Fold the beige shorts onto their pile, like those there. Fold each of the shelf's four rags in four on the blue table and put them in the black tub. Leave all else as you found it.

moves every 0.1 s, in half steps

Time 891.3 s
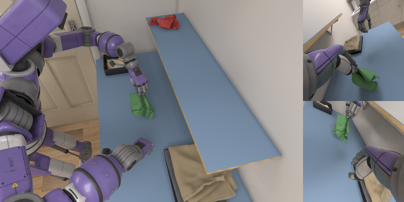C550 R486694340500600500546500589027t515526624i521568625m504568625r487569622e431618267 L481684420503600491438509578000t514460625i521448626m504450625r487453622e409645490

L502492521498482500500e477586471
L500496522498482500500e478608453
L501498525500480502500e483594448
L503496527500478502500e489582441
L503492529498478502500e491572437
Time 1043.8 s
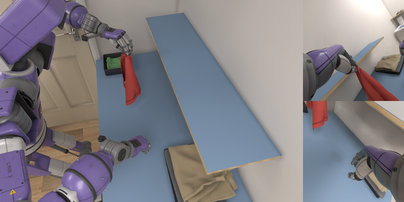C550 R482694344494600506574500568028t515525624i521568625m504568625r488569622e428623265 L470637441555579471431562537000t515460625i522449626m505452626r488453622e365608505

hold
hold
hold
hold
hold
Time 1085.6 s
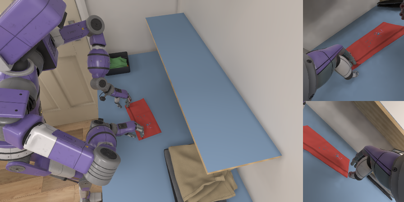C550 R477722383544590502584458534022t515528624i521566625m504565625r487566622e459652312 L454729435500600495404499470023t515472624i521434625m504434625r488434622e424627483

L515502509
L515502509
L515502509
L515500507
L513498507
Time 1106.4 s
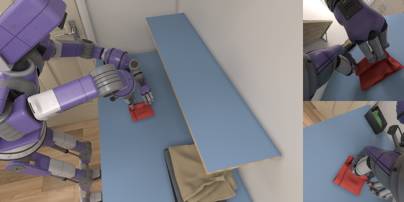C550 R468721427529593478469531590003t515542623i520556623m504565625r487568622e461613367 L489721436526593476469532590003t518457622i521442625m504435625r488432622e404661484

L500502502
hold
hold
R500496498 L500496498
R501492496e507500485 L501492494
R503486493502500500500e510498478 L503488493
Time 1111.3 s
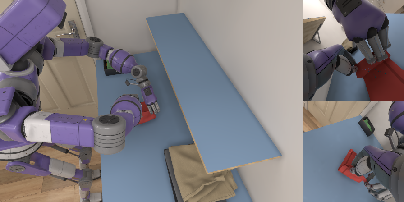C550 R474711406524597494468514594003t515542623i520556623m504565625r487568622e468622324 L497712414523597488468519593003t518457622i521442625m504435625r488432622e418654478

R491502527494500499500e503510529 L491504529494500499500
R491504525493500497500e503514529 L493504527494500499500
R492508523493500497500 L493510527494500499500e483504513
R491512525493500497500 L491512525494500497500
R494514523494500497500 L493512525496500497500
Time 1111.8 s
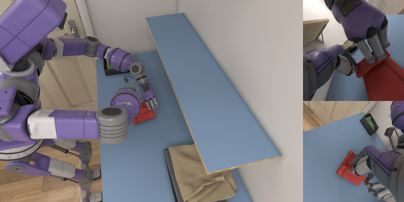C550 R472713413526596487468521593003t515542623i520556623m504565625r487568622e469625333 L494714421525595483469525592003t518457622i521442625m504435625r488432622e413656482

R492516521494500499500 L492516523496500499500
R492516521494500499500 L494514523494500499500
R492516523494500497500e496520530 L492516523
R494516521e496526522 L492516523496500499500
R494516519496500499500e494526519 L492518521
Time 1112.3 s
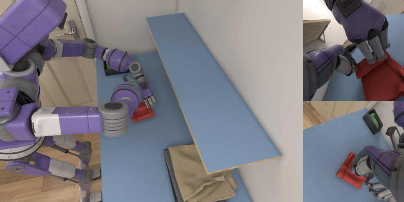C550 R470718419528594483469526591003t515542623i520556623m504565625r487568622e468629341 L492718427525594479469529591003t518457622i521442625m504435625r488432622e408659483

R494516519496500499500e494526521 L494516519498500500500
R495516517496500497500e493524517 L495516517498500500500
R495514513e494522511 L495514513
R497510507498500500500e495520507 L498508510498500498500
R499506504 L499506504
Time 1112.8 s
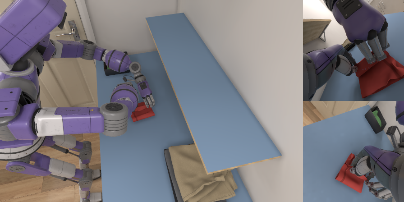C550 R469721423529594480469529591003t515542623i520556623m504565625r487568622e467636345 L491722432526594477469531590003t518457622i521442625m504435625r488432622e406661482

L500502502
R500500500 L500500500
hold
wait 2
R500502502 L500502502
R497504506e497514504 L499504506
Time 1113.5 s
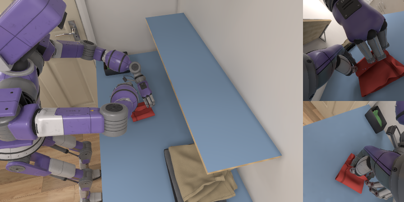C550 R469722423529594479469529591003t515542623i520556623m504565625r487568622e466636346 L491723432527594477469531590003t518457622i521442625m504435625r488432622e406661482

R496506509498498500500e495522505 L496506509498500500500
R496508511e494522511 L496508511
R495508513496500497500e492520513 L495508513496500499500
R495510515e491520517 L495510515
R495512513498500500500e491520515 L495510515498500500500
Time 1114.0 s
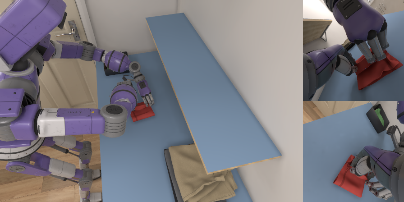C550 R468724427530593477469532590003t515542623i520556623m504565625r487568622e465642348 L490725436527593475470533589003t518457622i521442625m504435625r488432622e405663482

R493512515498500500500e491520515 L495510513498500500500
R495510513496500497500e491520517 L495512513498500500500
R495510513496500497500e489518516 L495510513498500500500
R495510513496500499500e489518516 L498510512498500500500
R496510511e489518514 L498510510498500500500
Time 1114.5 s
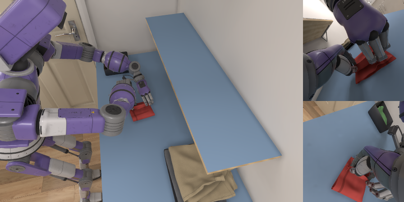C550 R467727430530592474470535589003t515542623i520556623m504565625r487568622e462647353 L488728439527592473470535589003t518457622i521442625m504435625r488432622e404664482

R496508509498500500500e494512511 L497510507
R497504507498500498500 L499504508
hold
R500500500 L500500502
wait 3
R500500502t500485501i501510503r500497500 L500498500t497516502i500492500r500503500
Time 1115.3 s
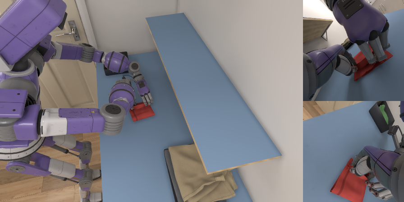C550 R466728431531591474470536588003t515542623i520556623m504565625r487568622e461649355 L488729440527592473470535588003t518457622i521442625m504435625r488432622e403665482

R500498502t500480501i502514503m500501500r500499500 L500496502t496521502i499489500m500498500r500501500
R500496502t500479501i502515503 Lt496522502i499486500
R499496504t500491500i501506501 L500496502t499508501i500495501
R499496504t500501500i499499500 L499496504t501498500
R499496504t500505500 Lt501495500i500503500
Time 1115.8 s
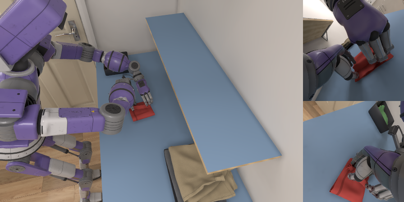C550 R466727432531591474470536588029t515523624i522569626m504566625r487567622e461648355 L488728441528592473470535589029t514476625i521432626m504433625r488433622e403665482

Ri499497499 L499498504i500502500
R500498502
R498500502i500499500
R498500502 L500500502
R500500502
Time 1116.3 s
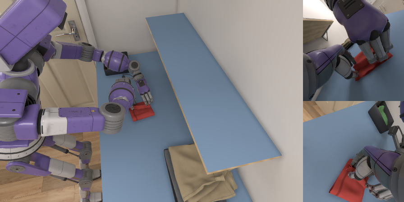C550 R466727433531591474470536588024t515527624i521566625m504566625r487567622e461648356 L488727441527592472470535588024t515473625i521434626m504433625r488433622e403665482

hold
hold
hold
R500500502502500502500t500495500i500506500m500506500r500505500 L500498500502500502500t500505500i500495500m500495500r500495500
R502498502505500505500t500489500i500511500m500511500r500511500 L500496498503502505500t500511500i500489500m500489500r500489500
R502496502509502508500t500488500i500512500m500512500r500512500 L503494496503502507500t500512500i500488500m500488500r500488500
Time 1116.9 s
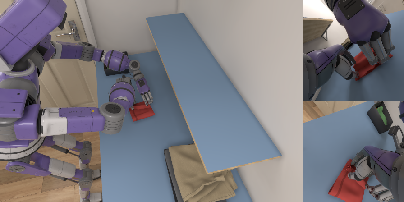C550 R466727433529592475469534589034t515523624i521571626m504572625r487572622e461649355 L488727442526593473470534589034t515477625i521429626m504429625r488428622e403664483

R501496504511502508500 L503494494504502511500
R504496503513500508500 L503494494508502510500
R504496501515500507500 L501494494513502508500
R504496499517500505500 L501496494513502507500
R505498497515500505500 L501496492513500507500
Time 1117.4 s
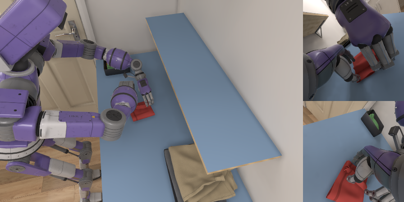C550 R466726434523596487468520593049t515514624i521579626m504579625r487580622e461651349 L488726440518597481469524592050t515486625i521421626m504421625r488420622e407660483

R505498497515500507500 L500496490515500507500
R502498498517500507500 L500496492515500505500
R503500496517500505500 L499498494513500505500
R502502498515500505500 L501500494513500505500e514480501
R500504498515500505500 L501502494515500505500
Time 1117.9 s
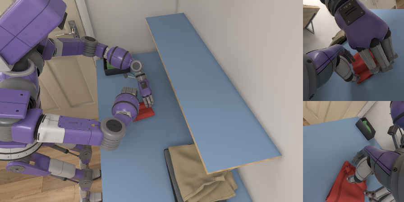C550 R467726434518598502467504594049t515514624i521579626m504579625r487580622e461654341 L488725439513599494468509594050t515486625i521421626m504421625r488420622e410656484

R501506496517500505500 L501506494515500505500
R501508496515500505500 L501510494513500505500
R501510496513500505500 L503510496511500504500
R503508496511500504500 L500510498509500504500
R503506496507502503500 L500508498508500501500
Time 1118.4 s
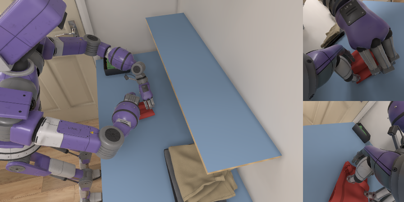C550 R467728434513598515467490594049t515514624i521579626m504579625r487580622e459659336 L488728438509599507467497595050t515486625i521421626m504421625r488420622e414653482

R502504498 L502502498504500501500
R500502500502500500500
hold
hold
R498500502 L497500504
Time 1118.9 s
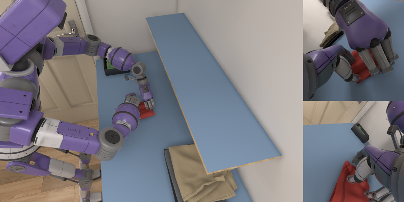C550 R467728434513598517468488594049t515514624i521579626m504579625r487580622e458660335 L488728438508599508467495594050t515486625i521421626m504421625r488420622e415653481

R497500506 L497500506
R496500509 L497500507
R496502509 L496500509
R496502509 L496500511
R496500511 L495500513
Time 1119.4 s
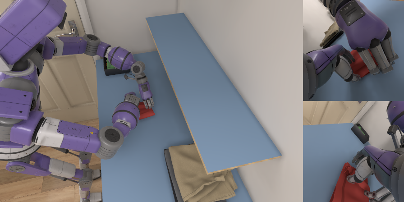C550 R467728436513598517468488594049t515514624i521579626m504579625r487580622e458660337 L487728440508599508468495594050t515486625i521421626m504421625r488420622e413653483

R495498513 L495500513
R495498513 L495500513
R498500512 L497500514
R498500512 L497500514
R496498511 L495500513
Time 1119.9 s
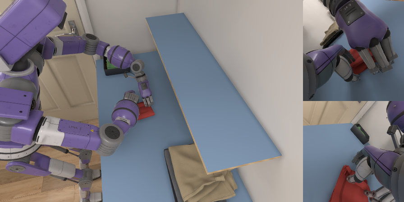C550 R466728439513598517468488594049t515514624i521579626m504579625r487580622e458661340 L486728444508599508468495594050t515486625i521421626m504421625r488420622e412653484

R496498511 L496498511
R499498508e504492511 L496498509
R499498506
L500500502
hold
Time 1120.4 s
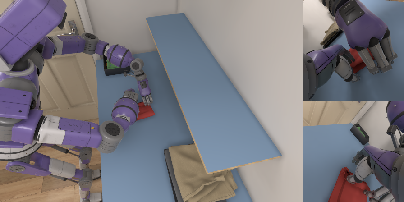C550 R465728441513598517468488594049t515514624i521579626m504579625r487580622e458659342 L485728446508599508468495594050t515486625i521421626m504421625r488420622e411653485

hold
R497500504 L499500504
R497500507 L497500506
R496500509 L496502509
R498500512 L496500511
R497500514 L495500513
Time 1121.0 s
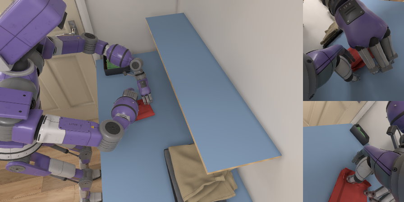C550 R464728443513598517468488594049t515514624i521579626m504579625r487580622e458660344 L485728448508599508467495594050t515486625i521421626m504421625r488420622e410653486

R495500515 L495500515
R493500515 L495500515
R495500513 L495500515
R495500513 L495500515
R495500515 L495500515
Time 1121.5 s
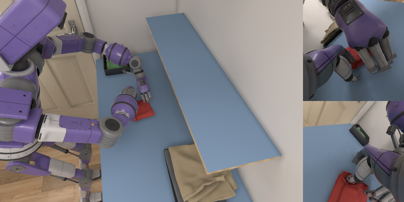C550 R463728447513598517468488594049t515514624i521579626m504579625r487580622e457660348 L483728452508599508468495594050t515486625i521421626m504421625r488420622e408652487

R495500515 L495500515
R495500515 L495500515
R495500515 L495500515e499492506
R495500515 L495500513
R495498513 L497496514
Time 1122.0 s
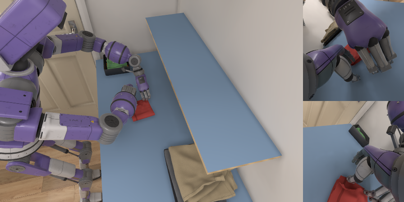C550 R462728451513598517468488594049t515514624i521579626m504579625r487580622e456660352 L482728456508599508467495594050t515486625i521421626m504421625r488420622e407651489

R495494513 L496494511
R498490510 L496490511
R499490508 L499490508
R499490506 L499492506
R499492504 L499494504
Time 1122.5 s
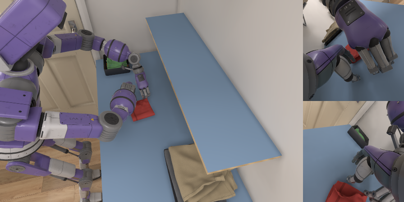C550 R461725454513598517468488594049t515514624i521579626m504579625r487580622e456659354 L481725459508599508467495594050t515486625i521421626m504421625r488420622e405650490

L500496502
hold
hold
R500496498 L502494502
R503492496 L505486505
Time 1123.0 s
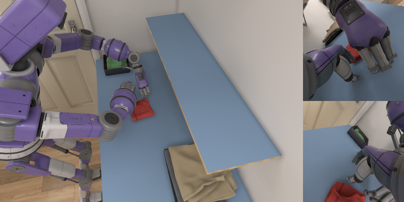C550 R461724454513598517468488594049t515514624i521579626m504579625r487580622e456659354 L482724459508599508468495594050t515486625i521421626m504421625r488420622e405650490

R507488495 L507482505
R509488494 L507482505
R510490490 L507482505
R511492486 L507484505
R510494481 L507484505
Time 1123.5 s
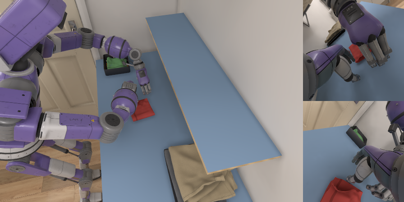C550 R463721451513598517468488594049t515514624i521579626m504579625r487580622e457657351 L483719461508599508467495594050t515486625i521421626m504421625r488420622e406648491

R510498479 L507484505
R510500479 L503490505
R510500481
R510500481
R508500481
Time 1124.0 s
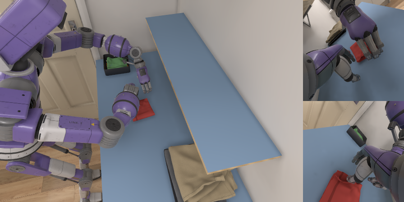C550 R466721446513598517468488594049t515514624i521579626m504579625r487580622e459657346 L484718462508599508467495594050t515486625i521421626m504421625r488420622e406647491

R508500479
R508502479
R508506481
R505510485
R503516486
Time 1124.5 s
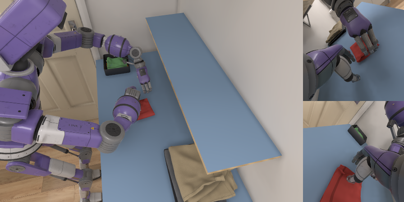C550 R468723441513598517468488594049t515514624i521579626m504579625r487580622e459658341 L484718462508599508467495594050t515486625i521421626m504421625r488420622e406647491

R502520490
R501522496
R499520504
R498514512
R495508517e498498520
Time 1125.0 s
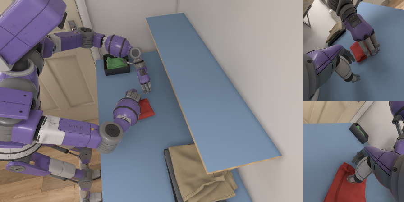C550 R467728441513598517468488594049t515514624i521579626m504579625r487580622e457660342 L484718462508599508467495594050t515486625i521421626m504421625r488420622e406647491

R494504519
R494500519
R492502521
R492500521
R492502521
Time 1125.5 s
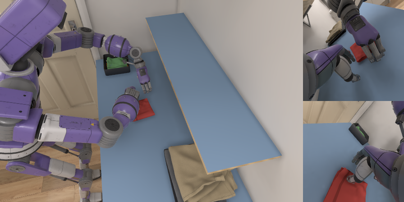C550 R466728447513598517468488594049t515514624i521579626m504579625r487580622e457660348 L484718462508599508467495594050t515486625i521421626m504421625r488420622e406647491

R494502521
R492502521
R492500521
R494500521
R494498519
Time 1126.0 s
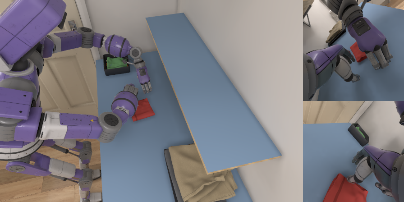C550 R464728453513598517468488594049t515514624i521579626m504579625r487580622e455661353 L484718462508599508467495594050t515486625i521421626m504421625r488420622e406647491

R495494515
R495488513
R499488508
R499492504
R500496502
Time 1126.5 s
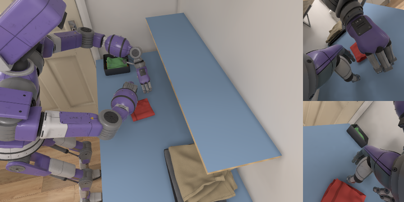C550 R463726455513598517468488594049t515514624i521579626m504579625r487580622e455660356 L484718462508599508467495594050t515486625i521421626m504421625r488420622e406647491

R500498502
hold
hold
R500490490t500504500i500497500m500497500r500497500 L501496494t500496500i500503500m500503500r500503500
R500480480498500502500t500506500m500498500r500495500 L504492491t500494500m500501500r500504500
R502472468t501518497i500490499m500495499 L505488485498500502500t501484498i500508499m500504499
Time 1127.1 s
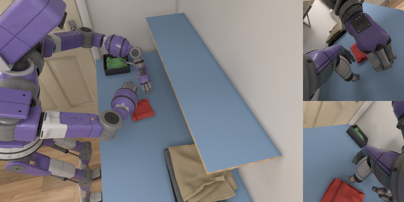C550 R463724453512598516468488594044t515517624i521577626m504577625r487577622e456658353 L484717461508599508468495594045t515483625i521423626m504422625r488423622e406647491

R501466460500502502500t500501500i500499500m500499500 L504488480t500498500i500502500m500501500
R501462451497502504500t501511498i500492499m500495499 L504488476498500502500t500503500m500502500
R504460448497502504500t499493501i500502500m500499500 L505490474
R504464446497502504500e520472445 L507494473498500502500
R505468442 L506496471
